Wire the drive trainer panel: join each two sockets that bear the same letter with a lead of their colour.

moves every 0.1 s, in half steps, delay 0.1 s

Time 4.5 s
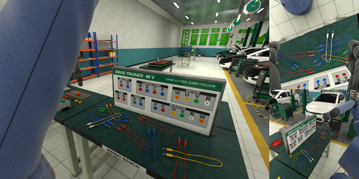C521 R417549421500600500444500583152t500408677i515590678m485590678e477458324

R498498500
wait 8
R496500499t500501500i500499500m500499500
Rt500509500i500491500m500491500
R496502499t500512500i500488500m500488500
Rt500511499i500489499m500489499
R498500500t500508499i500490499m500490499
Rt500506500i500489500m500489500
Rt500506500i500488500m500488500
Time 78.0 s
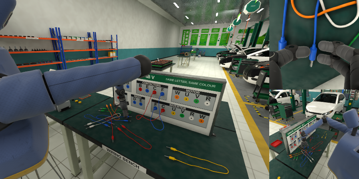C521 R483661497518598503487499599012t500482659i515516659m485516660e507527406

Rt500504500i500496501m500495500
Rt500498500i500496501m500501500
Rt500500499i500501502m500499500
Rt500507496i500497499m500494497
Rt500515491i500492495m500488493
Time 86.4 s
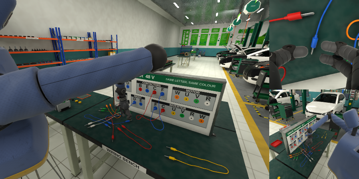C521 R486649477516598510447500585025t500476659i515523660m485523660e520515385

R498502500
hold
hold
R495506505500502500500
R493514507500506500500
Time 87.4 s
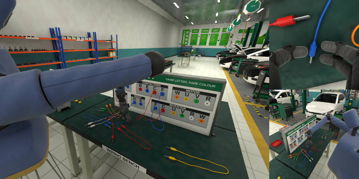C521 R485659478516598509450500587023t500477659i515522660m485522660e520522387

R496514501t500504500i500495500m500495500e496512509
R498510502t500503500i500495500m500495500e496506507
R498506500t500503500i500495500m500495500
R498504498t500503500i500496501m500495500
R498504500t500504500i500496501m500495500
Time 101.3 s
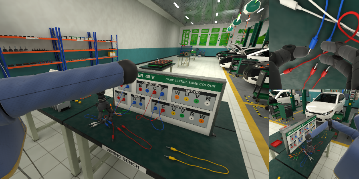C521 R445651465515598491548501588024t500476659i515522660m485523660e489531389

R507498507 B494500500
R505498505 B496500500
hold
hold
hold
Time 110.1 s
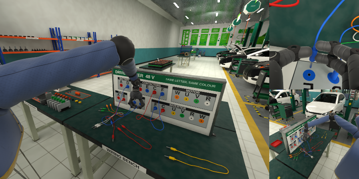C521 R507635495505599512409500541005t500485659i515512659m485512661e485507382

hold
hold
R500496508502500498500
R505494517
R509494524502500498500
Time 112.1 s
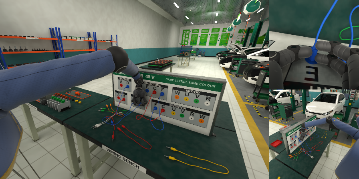C521 R514636508507599514409500542005t500485659i515512659m485512661e478517394

R502498509t500520487m500482490
R498498502t500513491i500490495m500488493
R498496500t500501498i500502499m500501497
R496496501t500492501i500510501m500509499
R493490496t500491501i500511501m500511500
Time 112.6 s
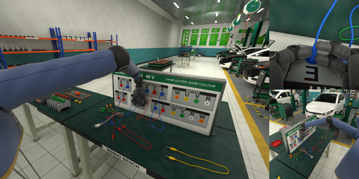C521 R514636508507599515409500541007t500484658i515513659m485513659e480516392

R484484487t500491501i500509501m500511501
R481474474500498500500t500496500i500504501m500506501
R477466463500492500500t500500499i500501500m500501500
R470458453500474502500
R463454448498456502500m500498500
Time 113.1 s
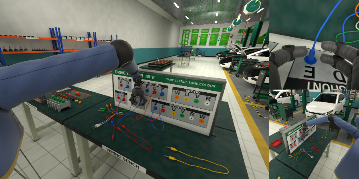C521 R510630502507599515407501537026t500475659i515523660m485524660e483510386

R464452446498436500500m500499500e511436453
R462454446500420502500e507434453
R464456446500412502500e502440458
R463462448500410502500e496446467
R464466446500410502500e491446476
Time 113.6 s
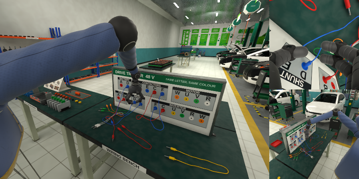C521 R501618487496599516405501470024t500476658i515523660m485523660e487492371

R462470446500408502500e483446482
R460476445500408502500
R460482443498410502500
R460488443498410502500
R458494443500410502500
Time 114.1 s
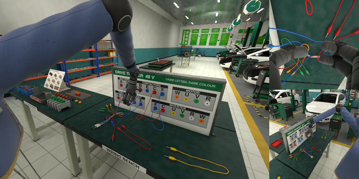C521 R491612471486599507459501409024t500476658i515523660m485523660e482476365

R458500445500412502500e458454518
R460506445500416502500e463466521
R461514448498416500500e488494510
R461522448498416500500e512518502
R463528450498414502500e522530500
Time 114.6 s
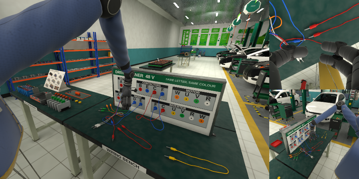C521 R480615456485599494539500408024t500476658i515523660m485523660e474465366

R463534452498412502500e526538501
R462540454498412500500e530546502
R464542454498412500500e536554501
R466546457498410500500e536558503
R468554457498412500500e515540515
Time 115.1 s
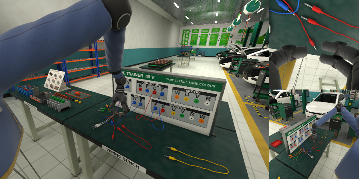C521 R472626442494599484594500467024t500476658i515523660m485523660e482474364

R468564457498422500500
R465574459498434500500
R470576464498456500500
R480568476500480500500
R489550486
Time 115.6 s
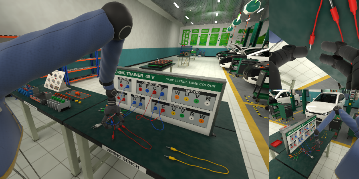C521 R464645431505598482597500525024t500476658i515523660m485523660e483482370

R493532495
R496514499
hold
hold
hold
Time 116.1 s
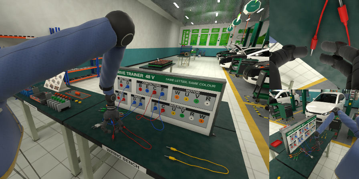C521 R463651430505598482597500526024t500476658i515523660m485523660e484488372

R498498500
hold
R498498500
R498498498
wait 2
R499506506500502500500
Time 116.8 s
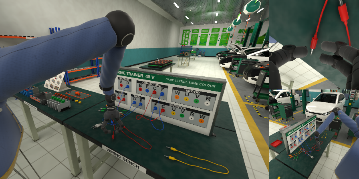C521 R464652430505598482597500526024t500476658i515523660m485523660e485488372

R498514510
R498522508500502500500
R499524506500502498500
R497524504
R498522502t500504500i500496500m500496500e514534501
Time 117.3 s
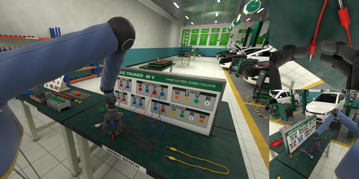C521 R464657432505598482597500524024t500476658i515523660m485523660e485492374

R498518500i500495500m500495500
R498514500t500504500i500495500m500495500
R496510501t500503500i500495500m500495500
R496506501t500503500i500495500m500495500
R496504499t500503500i500496501m500495500
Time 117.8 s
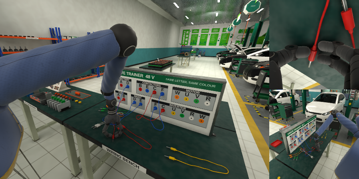C521 R464661432505598483597499524013t500481658i515516659m485516660e487497375

Rt500503500i500497501m500495500
Rt500499500i500497502m500495500
Rt500499500i500502502m500499500
Rt500508496i500496499m500494497
Rt500516491i500490495m500489493
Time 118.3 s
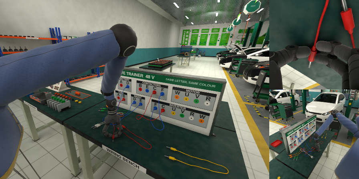C521 R464661432505598483597499524008t500482659i515513659m485512660e487498375

R496502499t500520488i500486493m500484491
R498498502500500500500t500519488i500486493m500484490
R500494502
Rt500513491i500493496m500490493
Rt500501498i500503500m500501498
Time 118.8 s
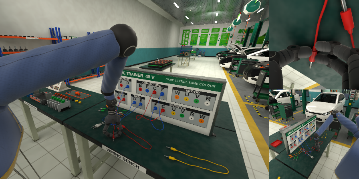C521 R464661432505598483597499524005t500485658i515511658m485512660e487498374

R496496501t500493500i500510502m500509500
Rt500491501i500511502m500510501
Rt500491501m500509501
R498498500t500496500m500504500
Rt500499500
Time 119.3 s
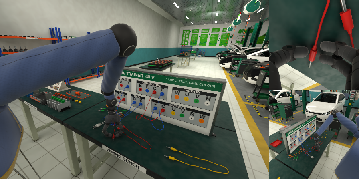C521 R464661432505598483597499524025t500475658i515522660m485523660e487497374

hold
hold
Rt500501500
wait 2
R498498500
R498498498500502500500
R500498498
R500498498498502500500t500504500i500497500m500496500
R498498500498502500500t500505500i500495500m500495500
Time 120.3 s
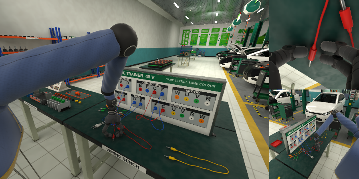C521 R465661431505598483597499523023t500477658i515522660m485522660e487497374

R496500499m500495500
R498504500t500503500i500495500m500495500
R498506500t500503500i500496500m500495500
Rt500503500i500496501m500495500
Rt500503500i500497502m500495500
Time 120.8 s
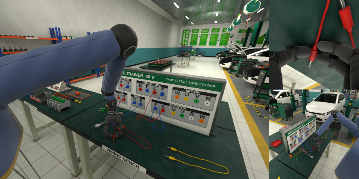C521 R465661431505598483598499522010t500482658i515515658m485515660e487498374

Rt500498500i500502502m500498500
Rt500506496i500496499m500494497
Rt500514491i500490496m500488493
Rt500520488i500486493m500484490
hold
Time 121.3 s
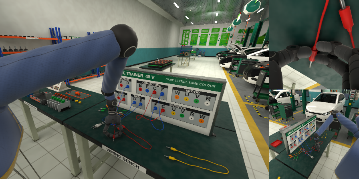C521 R465662431505598483598499522005t500484658i515512657m485512660e487498374

Ri500487494
Rt500519488m500483491
R498496502
R499486504500500500500i500487494
R501474506t500518489i500487494
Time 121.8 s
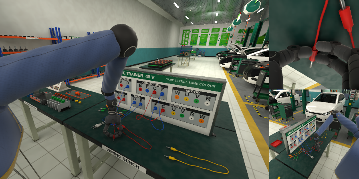C521 R465661432504598482598499522005t500485658i515512658m485513660e487498374

R502466509t500515491i500489496m500486493
R502460519t500514492i500490496
R506456534
R507456558t500515491
R507464589
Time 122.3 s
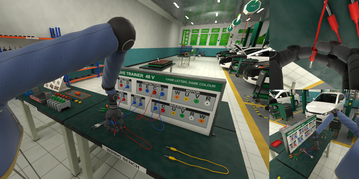C521 R467652437505598483598499522005t500485659i515512659m485512661e485492374

R506468603500512500500
R509468600500536498500
R512466582502560498500t500517490i500488494m500485492
R515468560502578498500t500518488i500486492m500483490
R517468546502588498500t500520486i500485491m500481489
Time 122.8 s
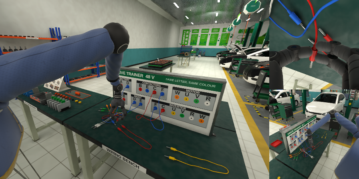C521 R469643462499598482599499489005t500485659i515512659m485513661e479495384

R518468542502592498500
R519468540502592498500
R519466536502594498500
R520464532500594500500
R522462531500592498500
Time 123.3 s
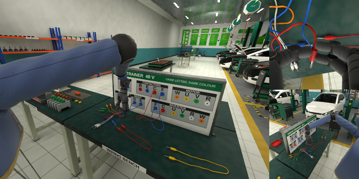C521 R476633474486599492547499412004t500485659i515512659m485513661e489507377

R523462529500592498500e523526476
R523460527500594498500
R522460525500592498500
R524460523500592498500
R526458523500594498500
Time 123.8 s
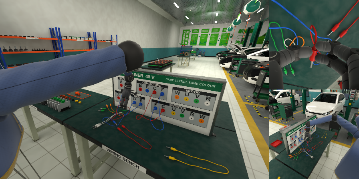C521 R483623481486599505463500407004t500485659i515512659m485513661e495513369

R524458521500592498500
R524458521500592498500
R524458521498592498500e500506502
R526458521498592500500e494500509
R527458520498592500500e491498515
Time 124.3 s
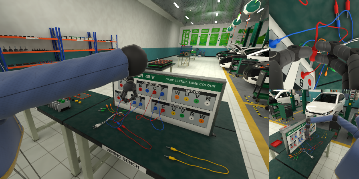C521 R490613487494599513408500461004t500485659i515512659m485512661e497515367

R529458520498590498500e481476523
R532454523498582498500e465438532
R536450525500564498500e457420534
R534454525500540500500e455428534
R531464520500520500500e463456531
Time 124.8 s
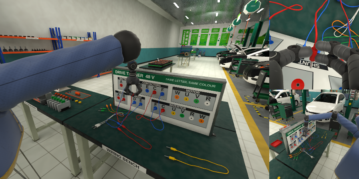C521 R500601493504599513405500532004t500485659i515512659m485512661e490503372

R523478519t500519488i500486493m500482490e474484529
R514490513t500516490i500489494m500485492
R503496507t500515491i500490495
R496496501500500498500
R494496499
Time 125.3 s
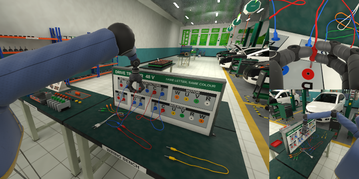C521 R505598496505599512407500537005t500485659i515512660m485512661e485496377

hold
hold
hold
R502498509498504500500
R507496516498506502500e474500538
R508496522498506502500e467496544
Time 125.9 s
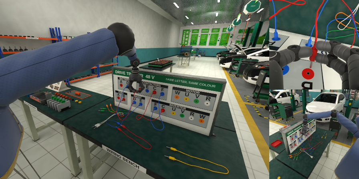C521 R505598497505599512408500538005t500485659i515512660m485512661e484496378

R509494524498506500500e467502544
R508498522
R507502518
R509502516
R510498520
